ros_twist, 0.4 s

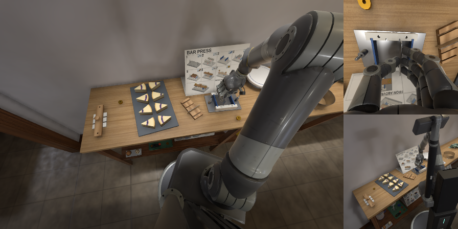R 580 31 93, -5 11 -99, -44 89 12, 0, tips 0 -12 176, 30 10 178, 0 10 178, -30 10 178. Base. Camera 1 179 755, 44 16 -88, 34 -94 0

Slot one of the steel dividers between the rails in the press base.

twist: {linear: {x: 0.002, y: -0.002, z: -0.005}, angular: {x: -0.08, y: 0.14, z: -0.01}}
gripper: {position: 0.000}
thumb: {thumb_x: 0.000, thumb_y: 0.000, thumb_z: 0.000}
index: {index_x: 0.000, index_y: 0.000, index_z: 0.000}
middle: {middle_x: 0.000, middle_y: 0.000, middle_z: 0.000}
ring: {ring_x: 0.000, ring_y: 0.000, ring_z: 0.000}
cmd_vel: {linear: {x: 0.000, y: 0.000}, angular: {z: 0.000}}
